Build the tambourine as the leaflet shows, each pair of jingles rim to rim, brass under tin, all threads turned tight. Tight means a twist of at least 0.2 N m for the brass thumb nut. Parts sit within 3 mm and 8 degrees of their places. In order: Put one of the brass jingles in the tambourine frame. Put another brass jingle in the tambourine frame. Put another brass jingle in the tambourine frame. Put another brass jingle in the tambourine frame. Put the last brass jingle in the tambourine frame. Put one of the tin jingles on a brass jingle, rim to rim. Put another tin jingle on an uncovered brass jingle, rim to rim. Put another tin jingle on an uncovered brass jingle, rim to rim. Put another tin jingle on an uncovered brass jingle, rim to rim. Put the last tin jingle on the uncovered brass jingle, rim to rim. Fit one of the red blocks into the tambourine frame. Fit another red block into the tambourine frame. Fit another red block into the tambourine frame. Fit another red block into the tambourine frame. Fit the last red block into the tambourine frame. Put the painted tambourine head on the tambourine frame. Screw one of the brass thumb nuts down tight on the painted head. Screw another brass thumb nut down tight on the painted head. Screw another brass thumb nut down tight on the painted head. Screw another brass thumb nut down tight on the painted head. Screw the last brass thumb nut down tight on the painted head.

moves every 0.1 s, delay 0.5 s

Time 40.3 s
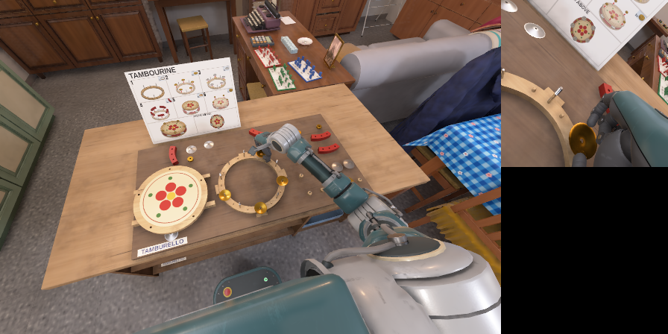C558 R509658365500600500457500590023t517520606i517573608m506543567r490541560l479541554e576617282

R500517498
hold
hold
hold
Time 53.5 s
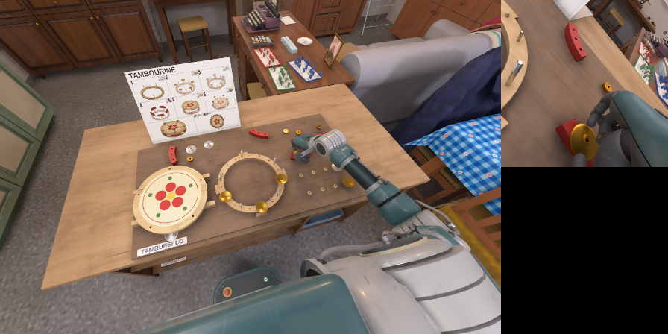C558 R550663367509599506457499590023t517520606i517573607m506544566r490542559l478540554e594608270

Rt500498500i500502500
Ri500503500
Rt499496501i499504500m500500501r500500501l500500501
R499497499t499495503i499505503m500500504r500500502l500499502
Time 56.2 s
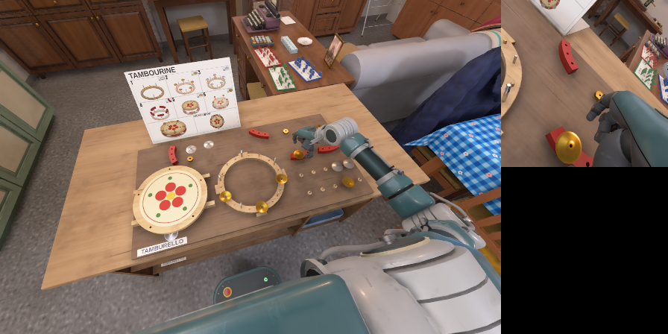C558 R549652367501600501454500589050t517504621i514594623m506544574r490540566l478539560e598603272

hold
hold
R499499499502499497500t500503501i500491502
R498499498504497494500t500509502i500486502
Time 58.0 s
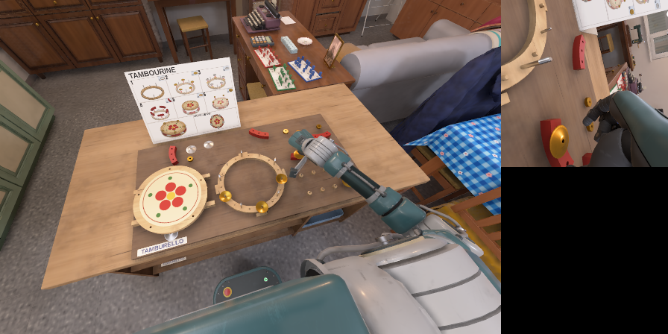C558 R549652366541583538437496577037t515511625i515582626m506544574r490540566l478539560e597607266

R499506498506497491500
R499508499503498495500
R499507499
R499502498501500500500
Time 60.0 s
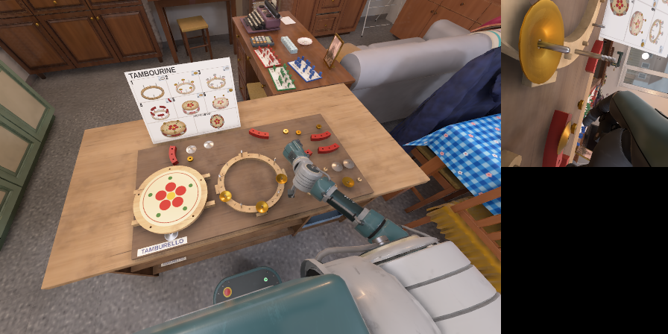C558 R548656366557551564425500566036t515512625i515582626m506544574r490540566l478539560e592615258

hold
Rt500505500i500495500
hold
Ri500495500
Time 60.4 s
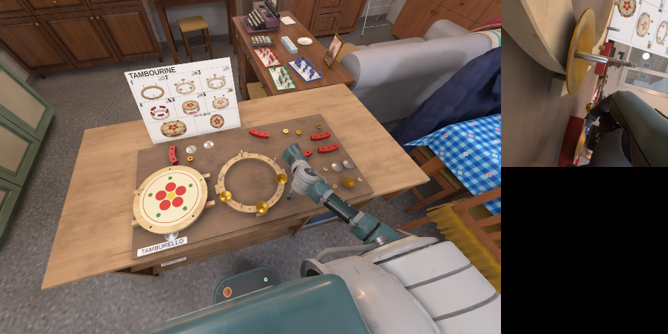C558 R548661366557551564425500566036t515512625i515582626m506544574r490540566l478539560e589617256

Rt500504500i500494500
Rt500504500i500494500
Rt500504500i500494500
Rt500503499i500496499
Rt500507498i500493498m500500498r500501498l501501498
Rt501509498i501491498m500500497r500500497
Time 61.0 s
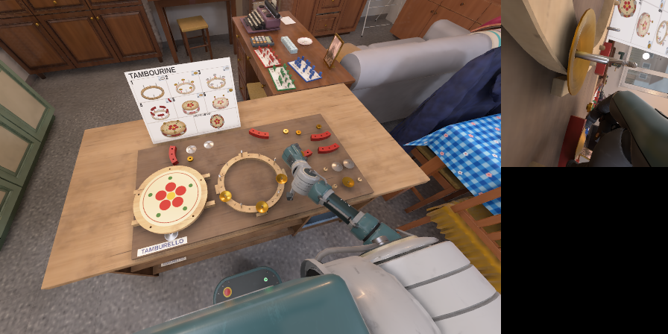C558 R548661366557551564425500566029t515516625i515577626m506544574r490540566l478539560e589617256

Rt500510499m500500497r500500497l501500497
Rt500509499m500500497r500500497l501500498
Ri500496500m500500497r500500497l500500498
Rt500503500i500496500m500500497r500500497l500500498
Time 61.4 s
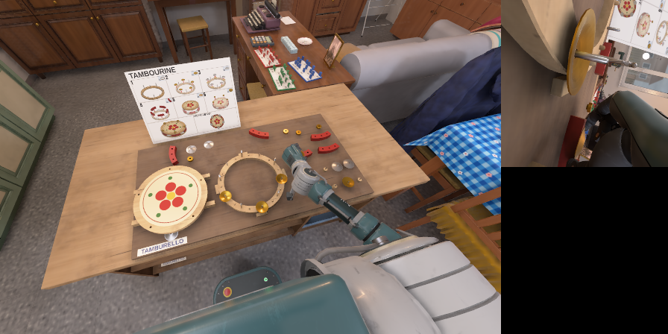C558 R548661366557551564425500566026t515517625i515573626m506544574r490540566l478539560e589617256

Rt500503500m500500497r500500497l500500498
R499497499t500505500i500495499m500500497r500501497l500501498
R499494499t500505499i500495499m500500497l500501498
R499490499t500506499i500495499m500501498
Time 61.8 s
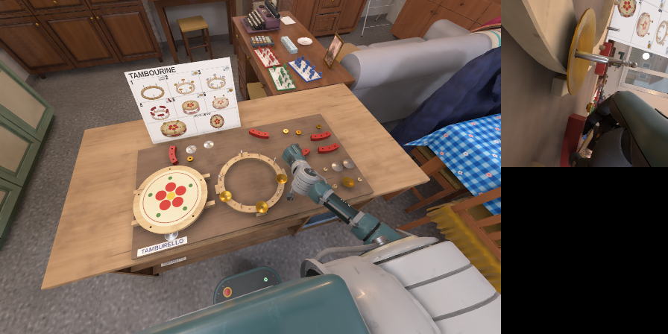C558 R548661366557551564425500566014t515526623i516566624m506544570r490540563l479539556e589617256

R500488499r500501499l500501499
R500487499t500502500i500498500
R500488499t500501500i500498500m500500501r500501500
R499491499t500497501i500503501m500499510r500499509l501498507
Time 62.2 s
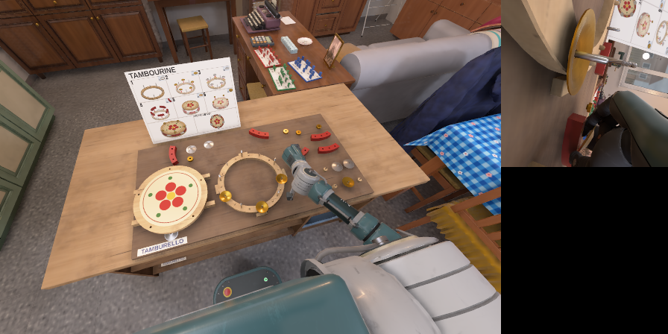C558 R548660366557551564425501566012t515527624i516563625m506544566r490540559l479540554e589617256

Rt500501501i500499501
Rt500502501r500499506
Rt500504501i500497501
Rt500504500i501496500
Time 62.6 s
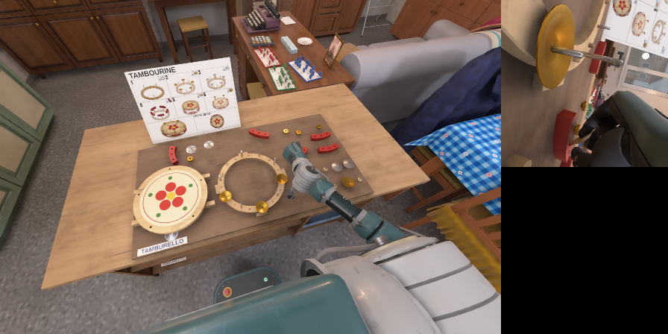C558 R548656366557551564425500566006t515532623i516560624m507545564r490542558l478541552e591616257

Rt500505500i501495500
Rt500505500i501494500
Rt500504500i500495500
Rt500505500i500496499
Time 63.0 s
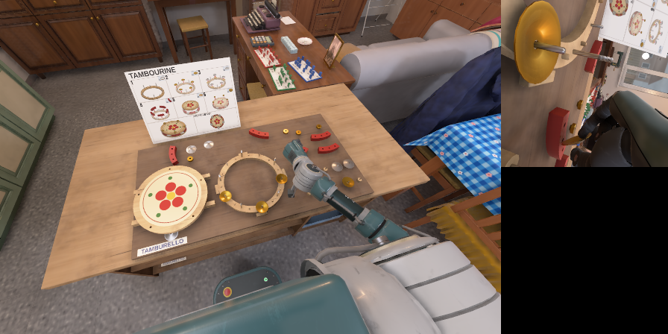C558 R548654366557551564425500566005t515531624i516560625m507543573r490540566l479539559e592615258

Rt500504499i500494498
Rt500508497i501491497m500500498r500500498l500500499
Rt501510496i502489496m500500497r500500497l500500497
Rm500500497
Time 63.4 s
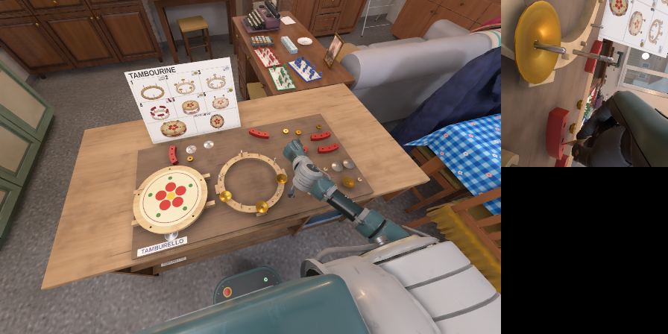C558 R548654366557551564425500566000t515537625i517555626m507544574r490540566l479539559e592615258

Rm500500497r500500497l501501497
Rt501510497m500500497r500500497
Rm500500497r500500497l500501498
hold
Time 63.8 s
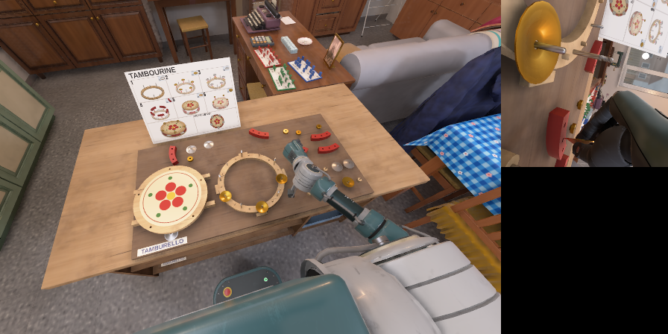C558 R548654366557551564425500566000t515539624i517552626m507544573r490540566l479539559e592615258

Rm500500497r500500497l500500498
hold
Rm500500497r500501498l500501498
hold
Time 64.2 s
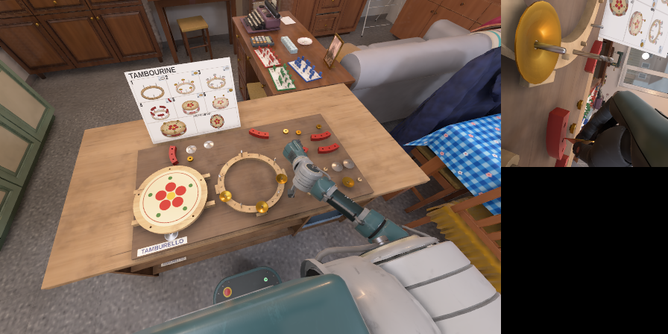C558 R548654366557551564425500566000t515539624i517551625m507544569r490540561l479540555e592615258

hold
R499494499m500501498r499501499l500501499
R498489500500500501500
R497487502499501506500
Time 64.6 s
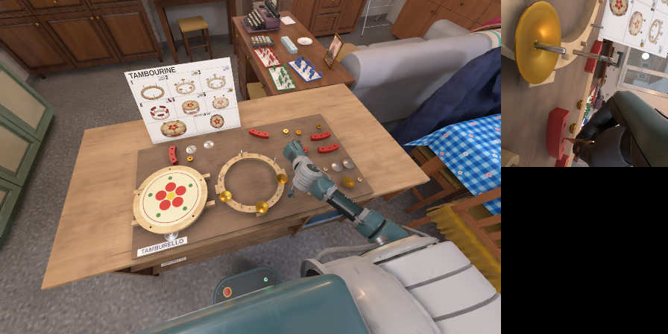C558 R548654366557551564425500566000t515539624i517551625m507544565r491540558l479541552e592615258

R496490503497501511500r500501499
R494490506496501518500
R492489508495501522500
R491489510494501525500
R492490510493501525500
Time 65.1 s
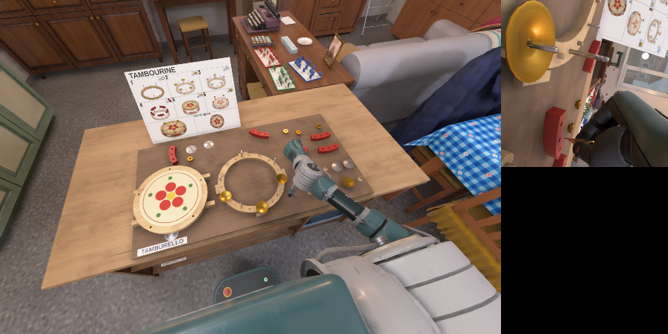C558 R548652366557551564425500566000t515539624i517551625m507545563r490542557l478542551e592614258

R492491509493502526500
R492492509493502526500
R491495509494501526500
R491499511494501525500
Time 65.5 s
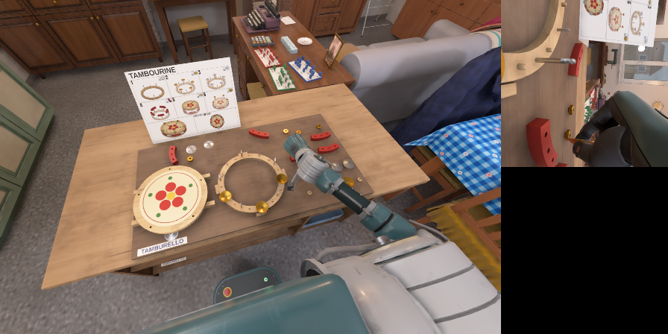C558 R546649369545566561427487568000t515539624i517551625m507545562r490542556l478542551e594612261

R488504513494502525500
R485509516493502525500
R483515517493501525500
R484517517494501524500
